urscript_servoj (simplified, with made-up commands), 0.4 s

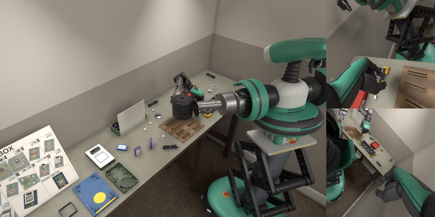R joints 135 122 -71 138 -49 100 166, 211 -330 322, 1 0 -100, 71 71 0, 3, tips 15 34 124, 16 60 125, 6 43 74, -10 40 66, -22 39 60. L joints 91 88 -90 110 126 -78 -87, 366 306 101, 0 -4 -100, 23 97 -4, 7, tips 15 -31 125, 15 -63 126, 6 -43 71, -10 -41 63, -22 -40 56. Torso joints 224. Base. Camera -658 814 964, 76 -21 -62, -27 -96 0
right: servoj([2.3508, 2.1378, -1.2449, 2.4143, -0.8579, 1.7538, 2.8935])
right: rq_move(246)
right: set_thumb([0.015, 0.034, 0.124])
right: set_index([0.016, 0.060, 0.125])
right: set_middle([0.006, 0.043, 0.074])
right: set_ring([-0.010, 0.040, 0.066])
right: set_little([-0.022, 0.039, 0.060])
left: servoj([1.5853, 1.5284, -1.5739, 1.9277, 2.2060, -1.3565, -1.5208])
left: rq_move(236)
left: set_thumb([0.015, -0.031, 0.125])
left: set_index([0.015, -0.063, 0.126])
left: set_middle([0.006, -0.043, 0.071])
left: set_ring([-0.010, -0.041, 0.063])
left: set_little([-0.022, -0.040, 0.056])
set_torso([0.224])
set_base([0.000, 0.000, 0.0000])

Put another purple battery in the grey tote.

right: servoj([2.3514, 2.1359, -1.2429, 2.4129, -0.8577, 1.7549, 2.8941])
right: rq_move(247)
right: set_thumb([0.015, 0.034, 0.125])
right: set_middle([0.007, 0.043, 0.074])
right: set_little([-0.021, 0.039, 0.060])
left: servoj([1.6005, 1.9604, -1.6183, 2.1161, 2.1433, -1.0588, -1.1623])
left: rq_move(238)
left: set_index([0.015, -0.063, 0.125])
left: set_middle([0.006, -0.043, 0.074])
left: set_ring([-0.010, -0.041, 0.066])
left: set_little([-0.022, -0.040, 0.059])
set_base([0.000, 0.000, 0.0001])
